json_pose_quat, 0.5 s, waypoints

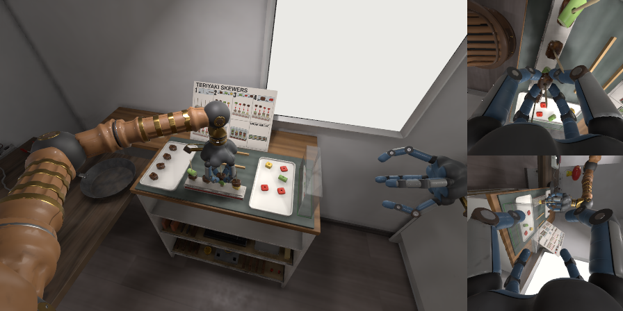R 562 -392 260, 12 94 -33, 73 14 67, 112, tips 0 -66 179, 66 0 179, 0 66 178, -66 0 178. L 650 125 109, -1 0 -100, 56 83 0, 32, tips 0 25 179, 23 -1 179, 0 -26 180, -24 0 179. Base. Head 7 45. Camera 118 8 758, 70 9 -71, 12 -99 0
{"right": {"position": [0.562, -0.392, 0.260], "rotation": [0.188, -0.359, -0.731, -0.549], "gripper": 0.112, "thumb": [0.000, -0.066, 0.179], "index": [0.066, 0.000, 0.179], "middle": [0.000, 0.066, 0.178], "ring": [-0.066, 0.000, 0.178]}, "left": {"position": [0.650, 0.125, 0.109], "rotation": [0.002, -0.295, -0.955, 0.001], "gripper": 0.032, "thumb": [0.000, 0.025, 0.179], "index": [0.023, -0.001, 0.179], "middle": [0.000, -0.026, 0.180], "ring": [-0.024, 0.000, 0.179]}, "base": [0.000, 0.000, 0.000], "head": [0.121, 0.779]}

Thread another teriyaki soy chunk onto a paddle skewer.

{"right": {"position": [0.561, -0.392, 0.260], "thumb": [0.000, -0.065, 0.179], "index": [0.066, 0.000, 0.178]}, "left": {"position": [0.649, 0.125, 0.099], "rotation": [0.001, -0.295, -0.955, 0.001], "gripper": 0.017, "thumb": [0.000, 0.016, 0.175], "index": [0.011, 0.001, 0.172], "middle": [-0.001, -0.010, 0.172], "ring": [-0.011, -0.002, 0.172]}}
